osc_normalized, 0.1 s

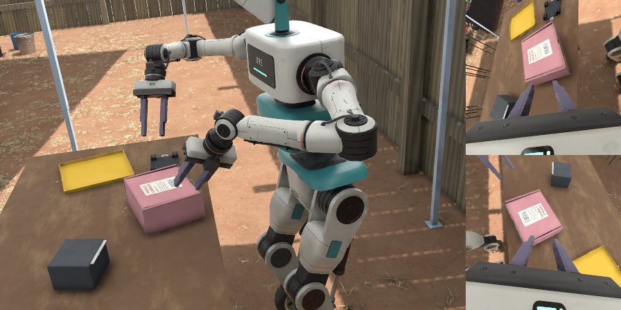R 474 -143 1000, 27 46 -84, 86 -51 0, 50. L 450 180 963, 37 -53 -76, -91 -3 -42, 50. Base. Camera 706 1440 1633, -27 -86 -42, -94 34 -9

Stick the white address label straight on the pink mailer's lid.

[-0.002, -0.003, 0.002, 0.000, 0.000, 0.000, 0.22, 0.000, 0.000, 0.000, 0.000, 0.000, 0.000, 0.22, 0.000, 0.000, 0.000]
